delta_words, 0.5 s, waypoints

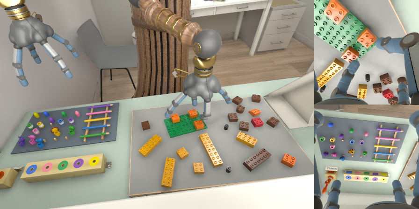R -439 326 567, 0 100 0, 83 0 -56, 195, tips 0 -110 179, 109 0 179, 0 109 179, -109 0 179. L 126 520 476, 0 100 1, -21 -1 98, 54, tips 0 37 179, 132 0 168, 0 -36 178, -132 0 168. Base. Camera 595, -6 71 70, 100 9 0

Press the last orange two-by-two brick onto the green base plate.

R right 2 near 1 L right 159 up 3 near 125 cw 34 open 1t500500500i513500490m500498500r486500489 B500500500
